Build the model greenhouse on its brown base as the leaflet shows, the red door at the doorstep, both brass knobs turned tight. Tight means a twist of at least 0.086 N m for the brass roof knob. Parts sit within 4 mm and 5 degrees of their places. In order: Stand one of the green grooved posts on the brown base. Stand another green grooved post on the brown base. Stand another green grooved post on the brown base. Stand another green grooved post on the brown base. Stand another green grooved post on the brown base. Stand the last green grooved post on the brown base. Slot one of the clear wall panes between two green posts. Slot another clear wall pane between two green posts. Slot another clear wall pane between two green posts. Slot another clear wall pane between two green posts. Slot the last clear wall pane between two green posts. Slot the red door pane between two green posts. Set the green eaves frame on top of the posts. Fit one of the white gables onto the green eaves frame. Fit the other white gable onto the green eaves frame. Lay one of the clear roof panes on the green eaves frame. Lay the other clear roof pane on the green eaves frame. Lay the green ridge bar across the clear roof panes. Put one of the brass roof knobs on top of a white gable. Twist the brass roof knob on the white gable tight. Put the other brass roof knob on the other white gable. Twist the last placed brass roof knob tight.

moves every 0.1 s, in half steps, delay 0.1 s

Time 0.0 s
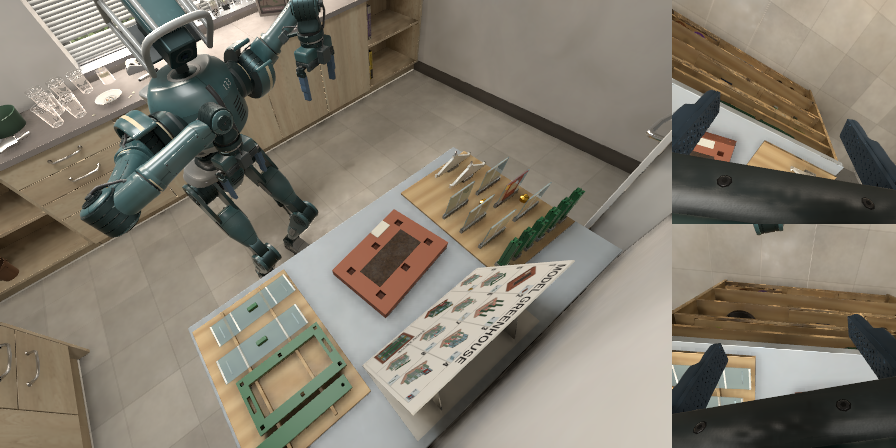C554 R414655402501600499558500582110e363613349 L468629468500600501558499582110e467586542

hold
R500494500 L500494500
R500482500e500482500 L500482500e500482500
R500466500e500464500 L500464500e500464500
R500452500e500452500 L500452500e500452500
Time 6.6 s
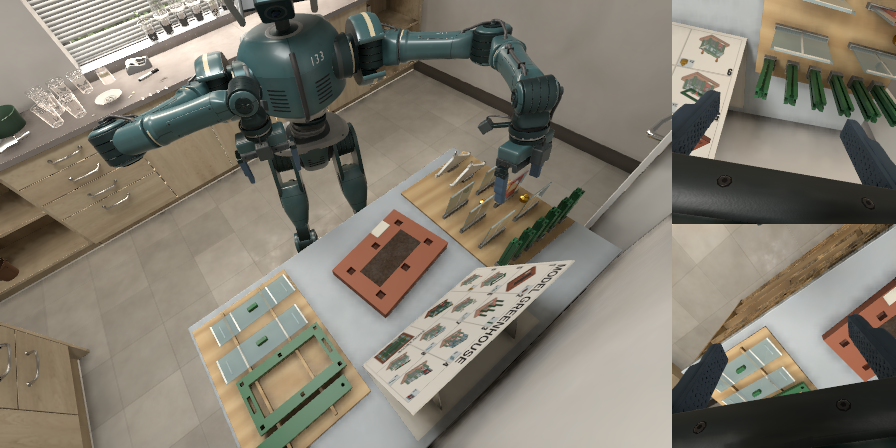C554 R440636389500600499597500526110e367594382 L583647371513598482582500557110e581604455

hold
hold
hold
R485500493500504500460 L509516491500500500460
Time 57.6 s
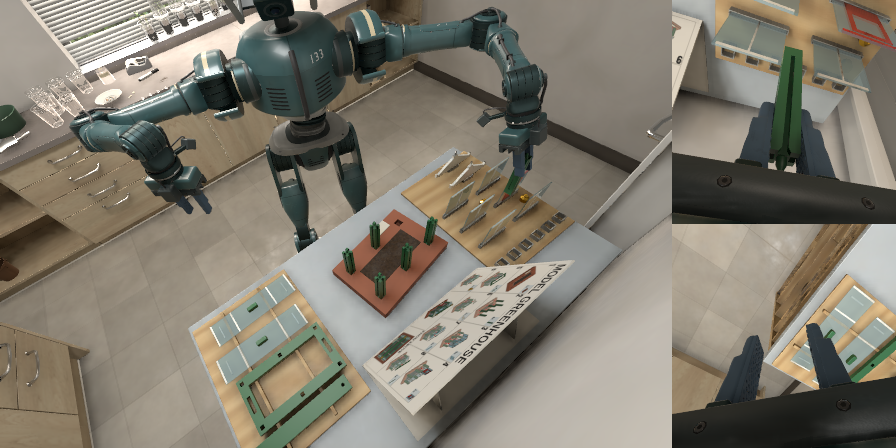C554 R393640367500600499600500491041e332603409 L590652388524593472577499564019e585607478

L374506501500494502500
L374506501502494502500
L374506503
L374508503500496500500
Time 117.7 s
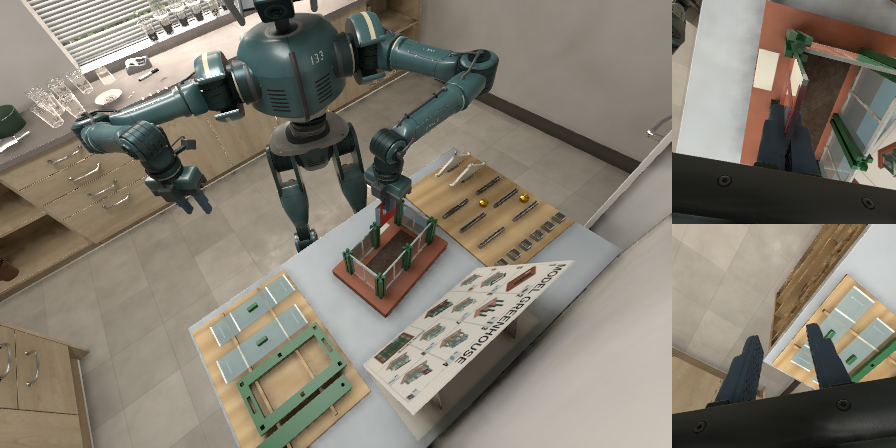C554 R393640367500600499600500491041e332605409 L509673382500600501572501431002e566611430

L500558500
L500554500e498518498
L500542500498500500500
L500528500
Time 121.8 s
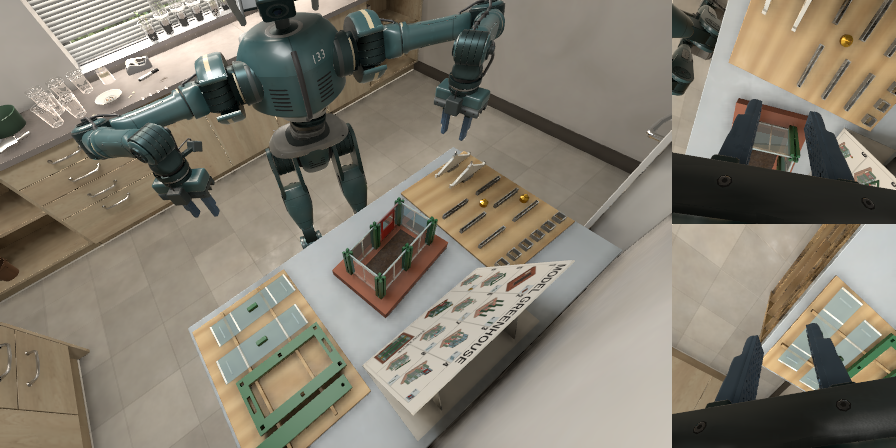C554 R403640363500600499600500500041e339604398 L558641419500600500578500438040e584603487

B500500564
B500500560
B500500548
B500500530
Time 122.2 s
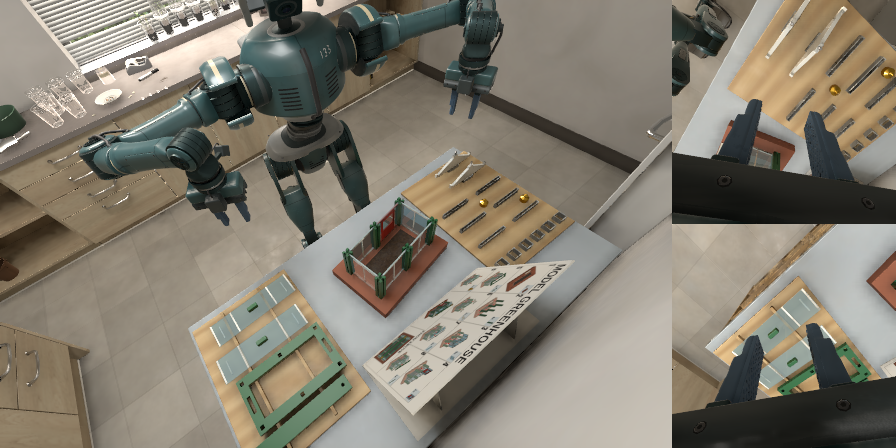C554 R423640356500600499598500517041e354604381 L566641439500600500588500452040e581603511

hold
hold
hold
hold
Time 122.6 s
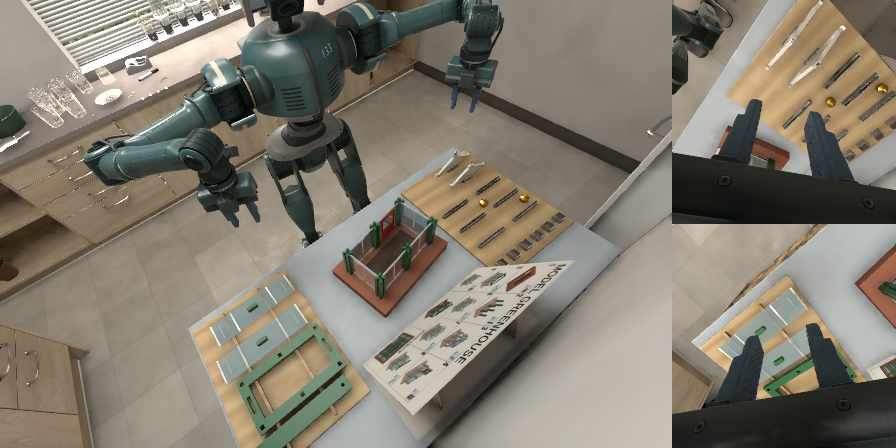C554 R425640356501600499598500519041e356604379 L567641441500600500588500453040e580603513

hold
R503512486500508500495
R503526470500516500500
R507546447500528500500
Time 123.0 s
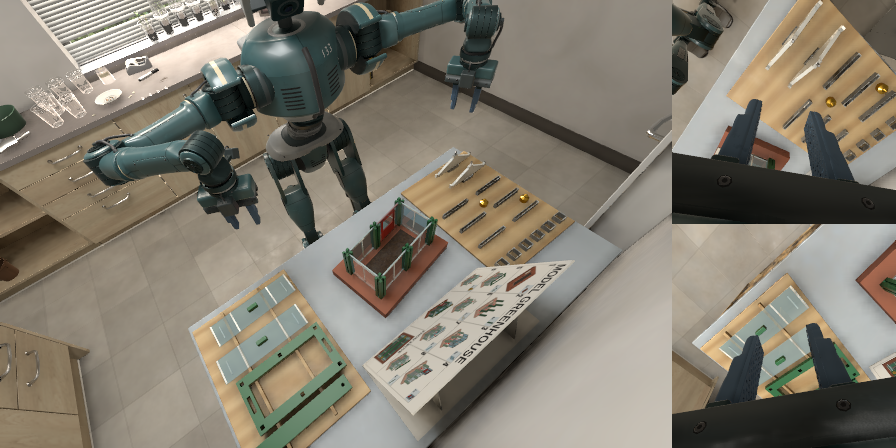C554 R426642353500600499599500514041e357605378 L567641441500600500588500453040e580603513

R512560429500538500500
R512572415500546500500
R513576404498550500500
R513578404498550500500
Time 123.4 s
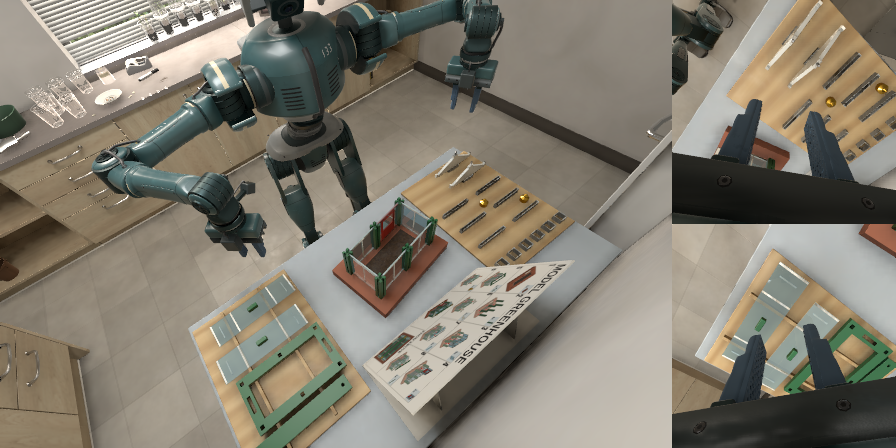C554 R428656336500600499599500483036e363608374 L567641441500600500588500453040e580603513

R515580402498550500500
R513580404500550500500
R513580404500550500500
R513580404498552500500e574524471
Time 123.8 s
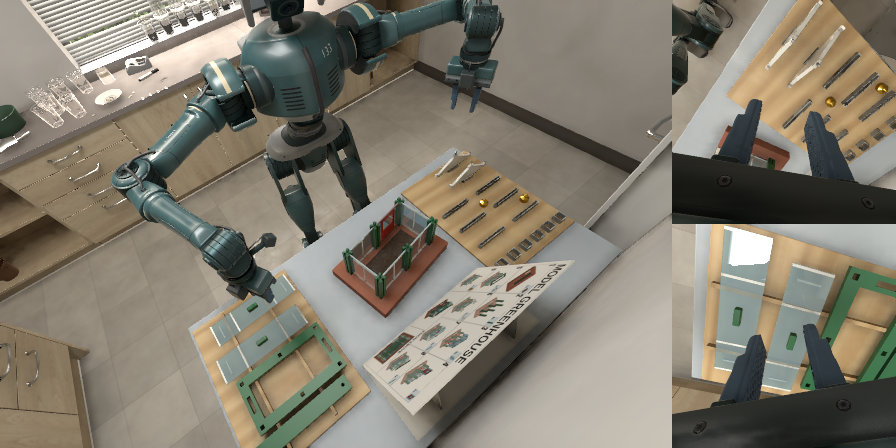C554 R430671319499600500588501453036e372612369 L567641441500600500588500453040e580603513

R516578406498550500500
R514566416498544500500
R512558429498536500500
R507540449498526498500
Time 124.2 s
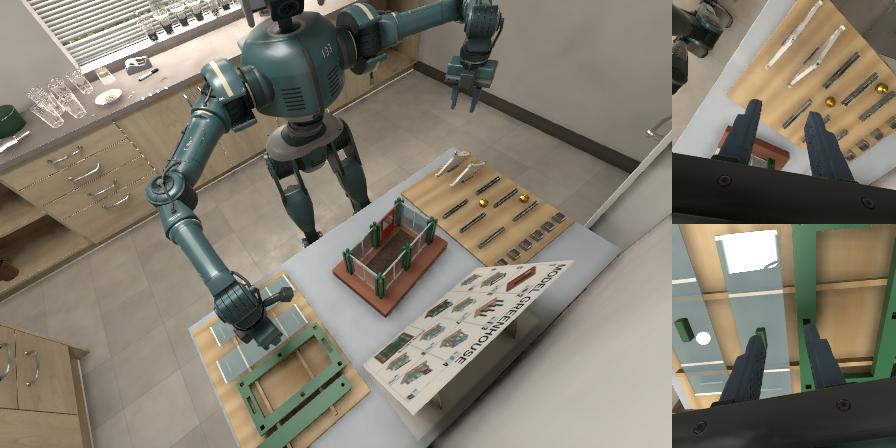C554 R433687299499600500566501425036e394620362 L567641441500600500589500453040e580603513

R505526467498518498500
R503512484
hold
hold
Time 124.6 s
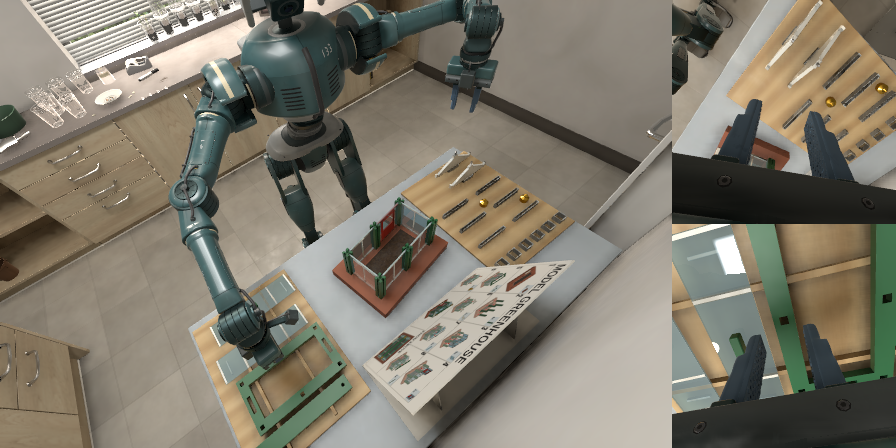C554 R433691295500600500560500420036e401622362 L567641441500600500588500453040e580603513

hold
R502516500
R500532500500500502500
R500544500
R500548498
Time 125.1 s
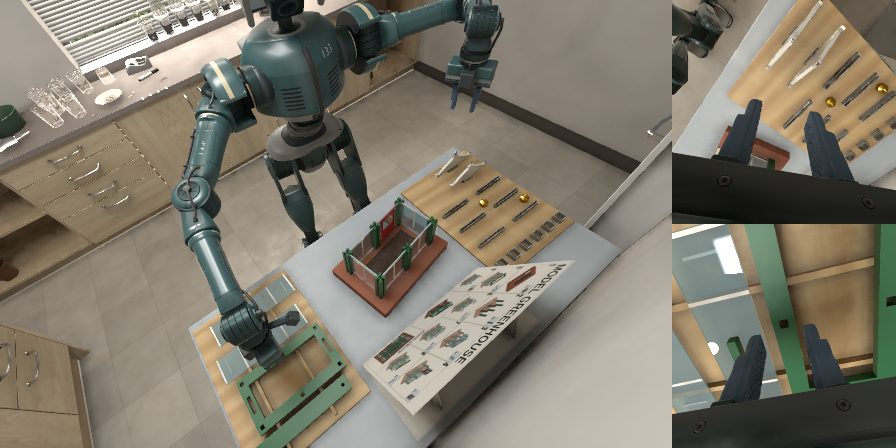C554 R434694295499600500560500420036e402623362 L567641441500600500588500453040e580603513

R500540500
R500530500498500500465
R500516500
R500508500
